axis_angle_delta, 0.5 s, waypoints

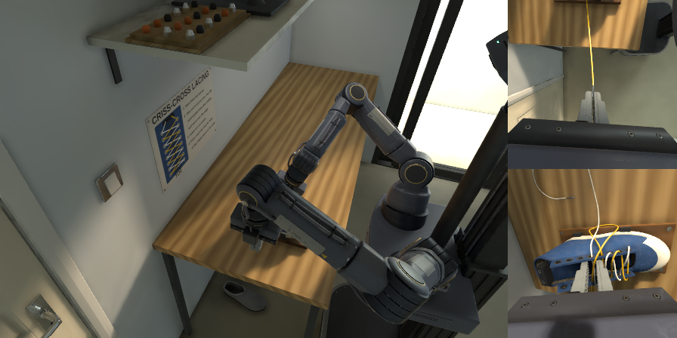R 515 -47 149, 36 -3 -93, -93 8 -36, 13. L 495 340 379, 5 -11 -99, -99 11 -6, 2. Base. Camera 363 818 1047, 21 -73 -65, -96 -28 0

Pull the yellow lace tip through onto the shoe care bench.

right position: 0.0 0.0 0.0
left position: -2.7 15.9 11.5; rotation: 0.82 -0.56 0.13 29.2; gripper: 0.3
base: 0.0 0.0 0.0
